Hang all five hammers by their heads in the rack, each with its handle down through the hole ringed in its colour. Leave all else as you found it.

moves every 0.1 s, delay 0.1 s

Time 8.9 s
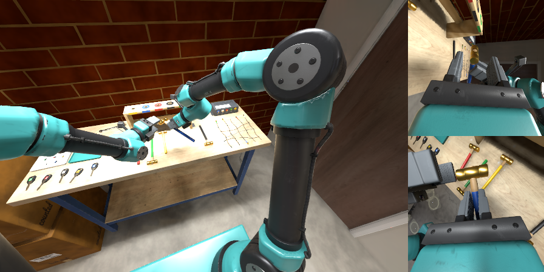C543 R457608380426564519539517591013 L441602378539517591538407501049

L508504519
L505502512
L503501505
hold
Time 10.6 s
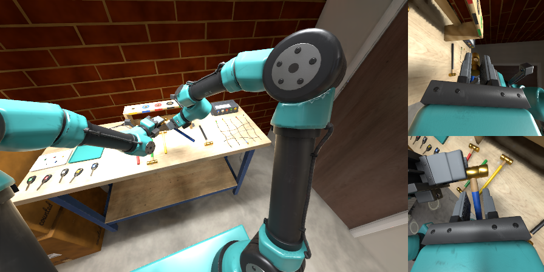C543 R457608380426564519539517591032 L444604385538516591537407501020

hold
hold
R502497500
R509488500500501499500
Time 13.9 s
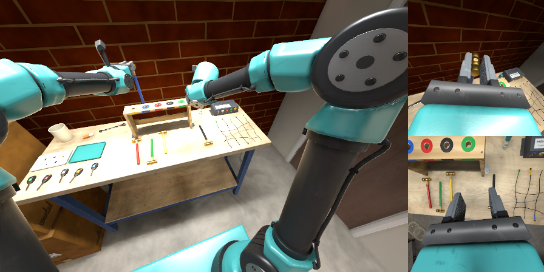C543 R485584401470575559589500545048 L413550419512500599599500488020

L500511504
L500510503
L500510502
L500510500
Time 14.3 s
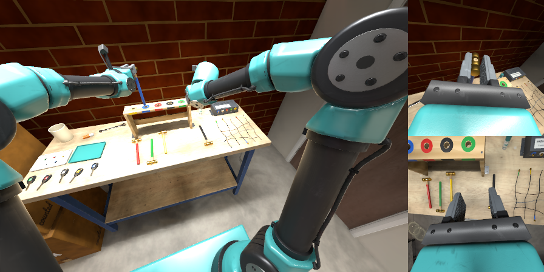C543 R485584401470575559589500545048 L413554421512500599599500488020

L500510500
L500510500
L500506500
hold
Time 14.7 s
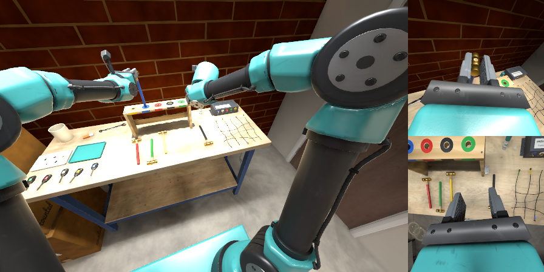C543 R485584401470575559589500545048 L413558421512500599599500488020

L500500500
hold
L500502500
L500510500
L500521500501499500500
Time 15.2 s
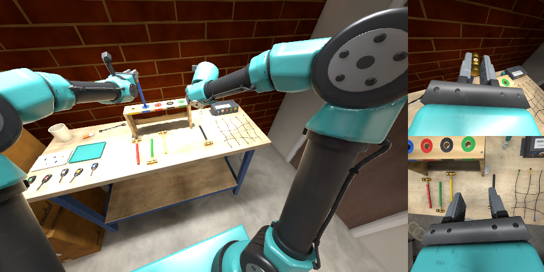C543 R485584401470575559589500545048 L413560421512500599599500488020

L500532500
L500538500500499500500
L500541501
L501542501500499500500
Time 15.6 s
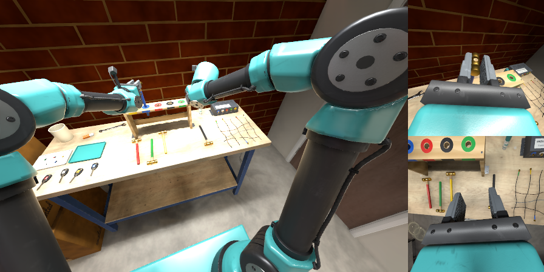C543 R485584401470575559589500545048 L413574421511499599599500489020

L500542500500498500500
L500541500
L500537501500499500500
L500532501
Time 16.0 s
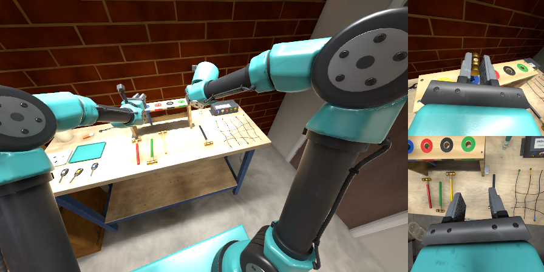C543 R485584401470575559589500545048 L413592421509500600600500491020

L500524500
L500516500
L500508500
L500503500
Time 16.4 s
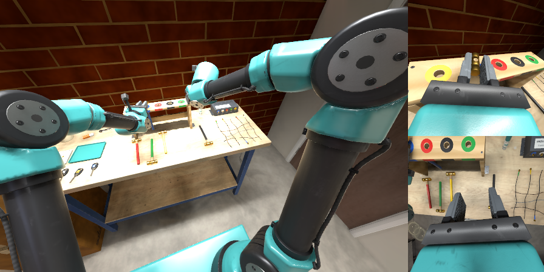C543 R485584401470575559589500545048 L413602421509500600600500491020

L500500500
hold
L500500500500500500514
hold
hold
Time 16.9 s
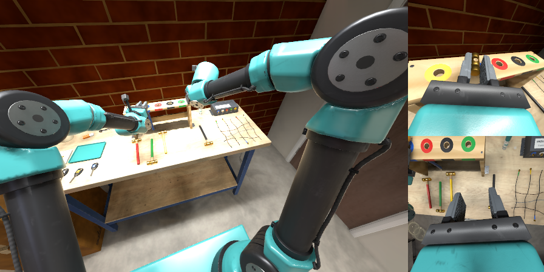C543 R485584401470575559589500545048 L413602421509499600600500491023

hold
L500500499
L500498492
L499496485
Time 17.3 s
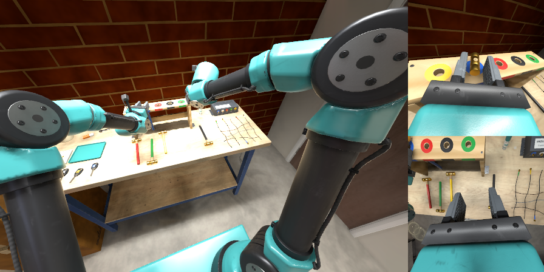C543 R485584401470575559589500545048 L413602420509499600600500491034

L498495482
L498497483
L499498489
hold
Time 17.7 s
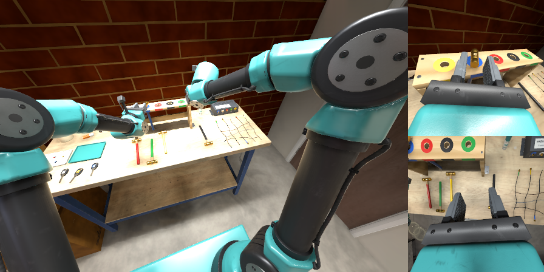C543 R485584401470575559589500545048 L413600414508499600600500492034

hold
R490511501499501499500 L499496490500500500514
R478523501498502499500 L499493477
R468533501497502498500 L499491465498501496500
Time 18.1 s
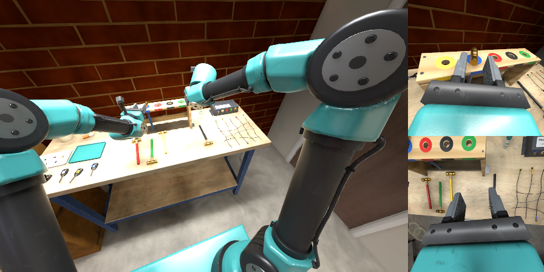C543 R482587401471576558590500545048 L412599410508499600600500492039

R466537502496503498500 L501493459497501492500
R463540502496503499500 L502496458495502488500
R462540501497503499500 L504500461494503486500
R461539500497503499500 L505501462494503484500
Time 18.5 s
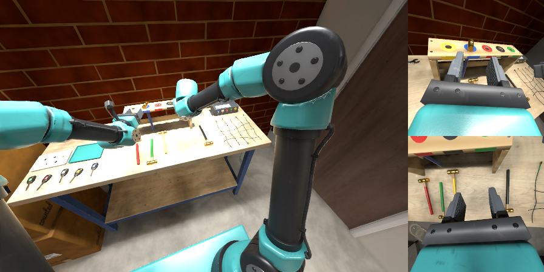C543 R467603402475580555591500541048 L413596392511503599598486490048

R462539501496503499500 L505502463494503483500
R463540502496503499500 L505502462493503483500
R463540501496503498500 L505502463493503484500
R462540501497503498500 L506501463494503484500
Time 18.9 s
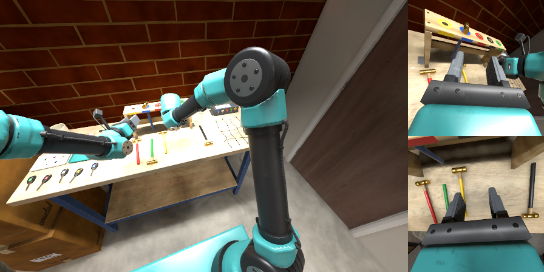C543 R451620403480583551593501536048 L415597376516510598592461489048

R463539501497502499500 L505501464494503484500
R468533501497502499500 L504501469495502487500
R474527500497502499500 L503501475496502490500
R485516500 L503501486497501494500
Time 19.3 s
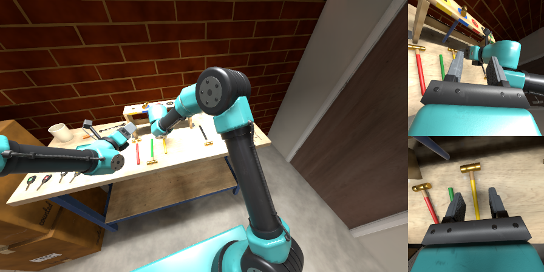C543 R436636403484586548595500533048 L417597362521513597581442490048

hold
hold
hold
R500509504
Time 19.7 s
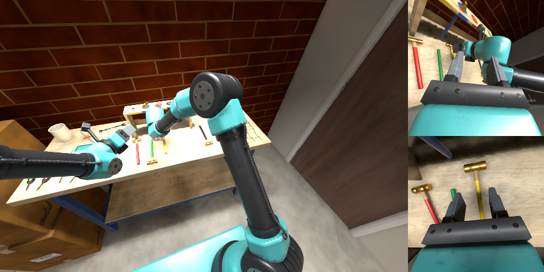C543 R434638403484587547595500532048 L418597359522514596579439491048

R499520508
R498528510
R497529510
R498524508
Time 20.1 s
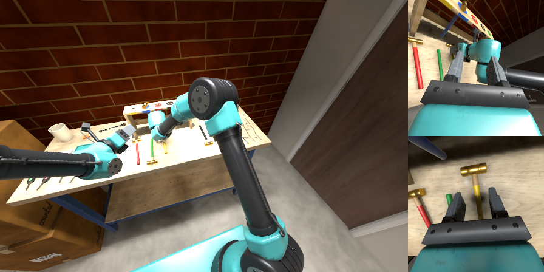C543 R433645406484587547595500532048 L418597359522514596579439491048

R499517505
R499508502
hold
hold
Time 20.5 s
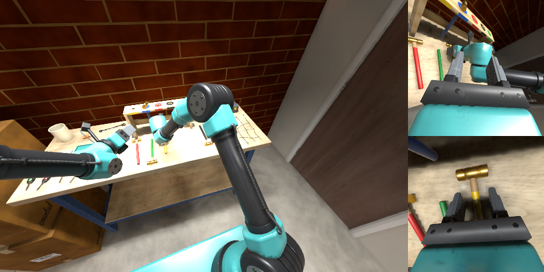C543 R432653408484587547595500532048 L418597359522514596579439491048

R500500500
R500500500500500500460
R500500500500500500460
R500500500500500500460
R500500500500500500464
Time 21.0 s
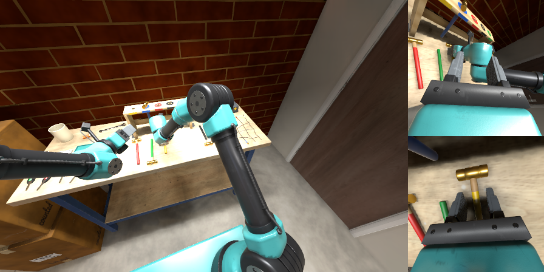C543 R432653408484587547595500532040 L418597359522514596579439491048

hold
hold
hold
hold
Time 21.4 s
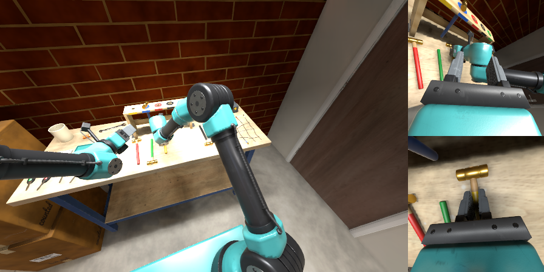C543 R432653408484587547595500532013 L418597359522514596579439491048

R500498500
R501489497
R504478493500499500500 L500500500500500499500
R511467488497495500500 L504500503499501495500
R518462484494491499500 L509501506497502491500
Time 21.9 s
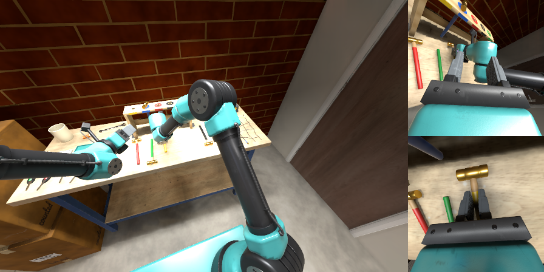C543 R433649407484587547594500533013 L418597359523514596579439491048

R522467483492488499500 L513501509495502488500
R523477483491486500500 L514501510494502486500
R522482482492484503500 L515501511494502485500
R518482480494483505500 L516501511494503485500
